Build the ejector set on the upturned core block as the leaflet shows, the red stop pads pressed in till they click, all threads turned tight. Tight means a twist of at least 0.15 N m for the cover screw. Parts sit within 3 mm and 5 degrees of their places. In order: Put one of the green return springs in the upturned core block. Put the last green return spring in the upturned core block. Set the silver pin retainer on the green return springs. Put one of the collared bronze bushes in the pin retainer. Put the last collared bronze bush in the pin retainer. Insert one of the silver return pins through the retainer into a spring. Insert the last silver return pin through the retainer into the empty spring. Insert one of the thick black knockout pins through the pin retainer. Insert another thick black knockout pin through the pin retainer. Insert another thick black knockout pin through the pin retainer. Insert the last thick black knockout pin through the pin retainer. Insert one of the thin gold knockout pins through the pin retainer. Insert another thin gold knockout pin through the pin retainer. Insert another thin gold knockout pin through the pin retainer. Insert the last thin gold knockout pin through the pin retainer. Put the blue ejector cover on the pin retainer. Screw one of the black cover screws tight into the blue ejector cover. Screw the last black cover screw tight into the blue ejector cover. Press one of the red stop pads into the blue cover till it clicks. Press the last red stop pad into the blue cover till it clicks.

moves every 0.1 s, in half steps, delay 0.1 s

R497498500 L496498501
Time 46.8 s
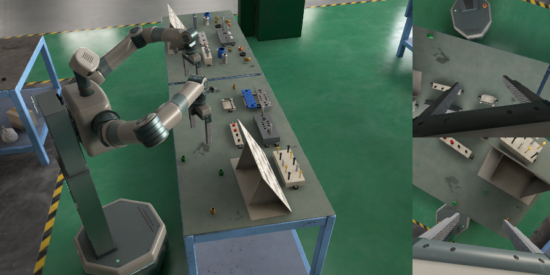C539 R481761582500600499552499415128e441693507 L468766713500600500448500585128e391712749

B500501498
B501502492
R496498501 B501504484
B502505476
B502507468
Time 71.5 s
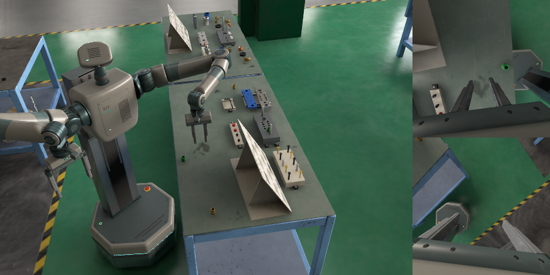C539 R356761508499600500432499426128e272693526 L474811628502600500401502486046e509731704

L394550467e504520383
L418550476e503528410
L447544485e499528435
L469538492e502526466
L485524498
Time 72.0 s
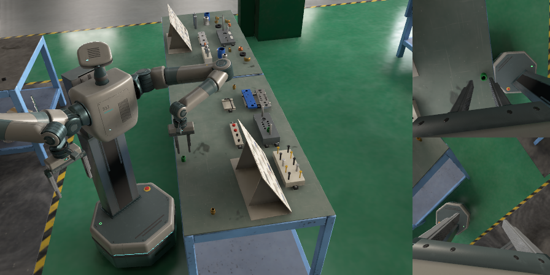C539 R355761508499600500432499426128e272693526 L454821621501600500401501487046e510734681

hold
L497504503
hold
L500500503
hold
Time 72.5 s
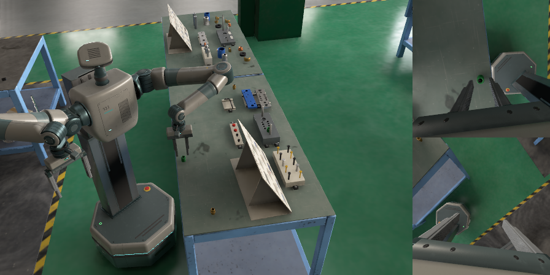C539 R355761508499600500432499426128e272694526 L452824620501600500401501487046e510737679

hold
hold
L501500504
hold
hold
L501500504
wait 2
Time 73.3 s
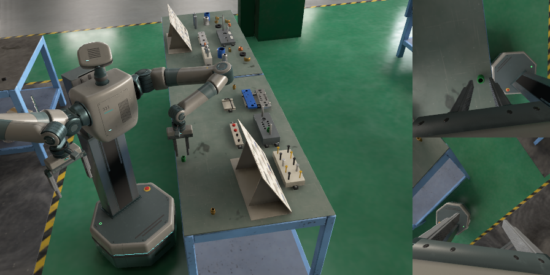C539 R355761508499600500432499426128e272694526 L452824621501600500401501487046e510737679

hold
L501512502
L503526500
L503538500
L501538502
L500530500498500501500
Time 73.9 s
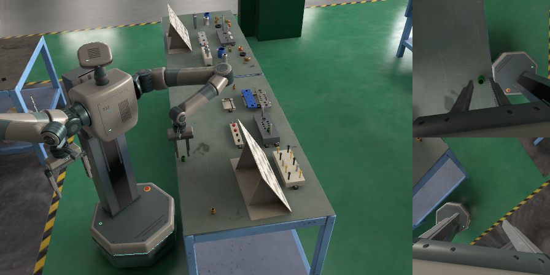C539 R355761508499600500432499426128e272694526 L453827621500600500401501487046e510739679

L498522501
hold
hold
hold
hold
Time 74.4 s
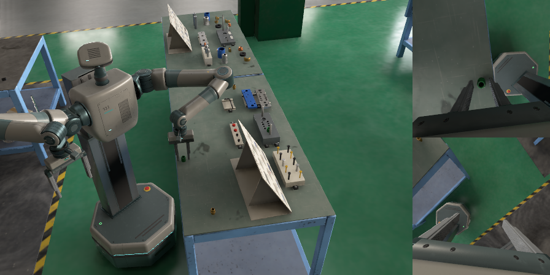C539 R355761508499600500432499426128e272694526 L453832620500600500401500487046e510743679

L500500503500500500460
L500500503500500500460
L500498503500500500460
L500498503500500500490
L500496503500500500490
L503480503500500500490
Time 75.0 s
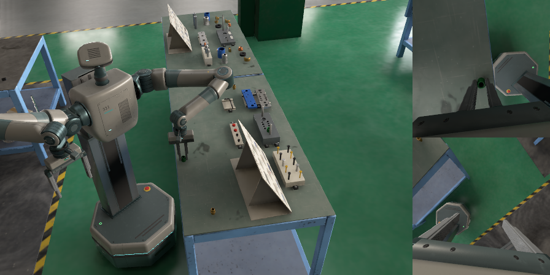C539 R355761508499600500432499426128e272694526 L453832621500600500401500487024e510743679

L509462508
L531454521e502464551
L560456538e501466587
L592462560e500474633
L620464576e492488664
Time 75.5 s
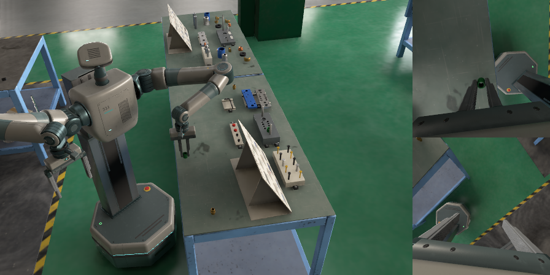C539 R355761508499600500432499426128e272694526 L457826623500600500401500487024e510739686

L637466587e481496679
L644468592e471502674
L647472592e464508656
L647474592e460510636
L648476594e460516618
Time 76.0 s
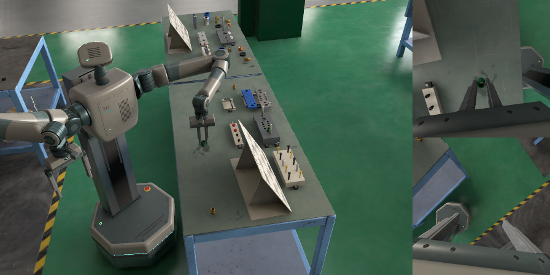C539 R356761508499600500432499426128e272693526 L483820639499600499401499487024e506737720

L648478594e461516598
L648480594e463512583
L650482595
L650482592
L650482592
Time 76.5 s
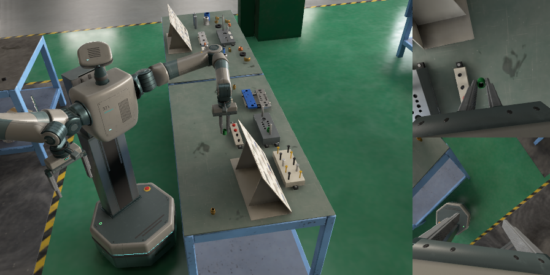C539 R356761508499600500432499426128e272694526 L512816657499600499401499487024e498740741

L650484592
L650488592
L648490591e502496496
L644490589
L632494581
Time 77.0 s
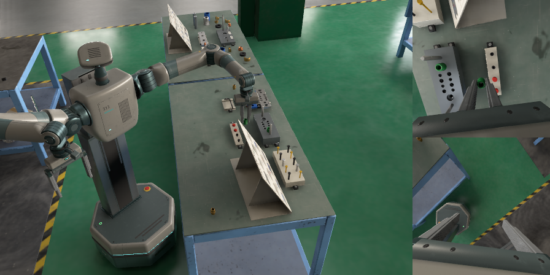C539 R356761508499600500432499426128e272694526 L542813675498600499401498487024e495742746

L619498572
L595506557
L574512545
L546518526
L523520511
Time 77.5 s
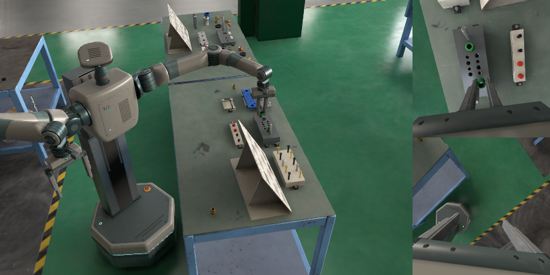C539 R356761508499600500432499426128e272694526 L565814690499600499401499487024e498742742

hold
L500506500
hold
hold
hold
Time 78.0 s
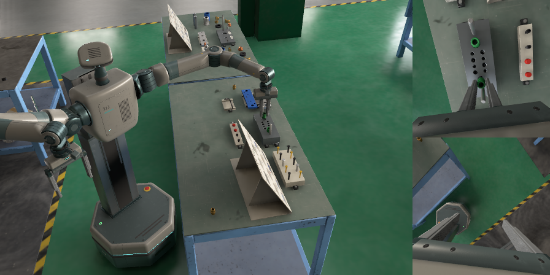C539 R356761508499600500432499426128e272694526 L568817691500600500401500487024e499743740

hold
hold
L495496497
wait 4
L498504501
L500512503
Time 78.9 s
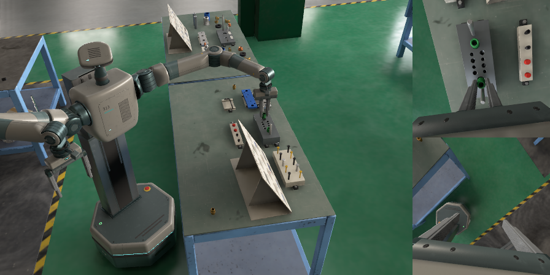C539 R356761508499600500432499426128e272694526 L568817691500600500401500487024e499743740

L500518503
L498520501
L498518501
L497514500
L497508500
